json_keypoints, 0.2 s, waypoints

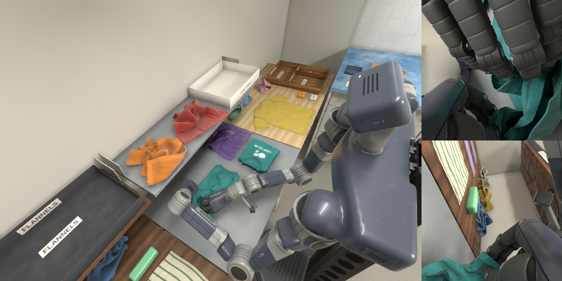R 472 209 100, 73 15 -67, 10 94 31, 1, tips 15 41 123, 21 57 125, 4 56 125, -13 51 122, -27 53 110. L 590 204 99, 56 0 -83, 9 99 6, 0, tips 17 -43 122, 22 -59 125, 4 -57 125, -12 -52 122, -28 -54 109. Base. Camera 151 533 978, 43 -56 -71, -84 -54 -8
{"right": {"points": [384.9, 191.2, 180.2, 471.1, 199.0, 96.4, 473.1, 218.4, 102.8], "thumb": [15.1, 41.0, 123.0], "index": [21.1, 56.7, 125.3], "middle": [4.5, 56.4, 125.0], "ring": [-12.7, 51.3, 121.9], "little": [-27.1, 52.8, 109.5]}, "left": {"points": [523.0, 203.5, 198.8, 591.2, 213.5, 100.1, 589.3, 193.6, 98.9], "thumb": [17.1, -43.3, 122.3], "index": [21.8, -58.5, 125.4], "middle": [4.0, -57.0, 125.2], "ring": [-12.4, -51.7, 121.9], "little": [-27.5, -54.3, 109.2]}, "base": [0.0, 0.0, 0.000]}

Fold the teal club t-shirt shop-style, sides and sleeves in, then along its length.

{"right": {"points": [380.3, 166.6, 178.7, 469.0, 176.5, 97.9, 471.0, 195.1, 104.8], "thumb": [15.4, 45.1, 121.6], "index": [20.7, 51.4, 123.5], "middle": [4.6, 54.6, 124.2], "ring": [-12.7, 52.0, 121.9], "little": [-27.5, 53.2, 109.5]}, "left": {"points": [517.3, 177.6, 198.9, 589.1, 189.4, 102.9, 587.1, 169.3, 101.1], "thumb": [16.6, -54.8, 118.1], "index": [20.6, -48.4, 121.7], "middle": [4.3, -52.0, 123.0], "ring": [-12.4, -51.6, 121.9], "little": [-27.4, -54.7, 109.3]}, "base": [-0.1, 0.0, 0.000]}
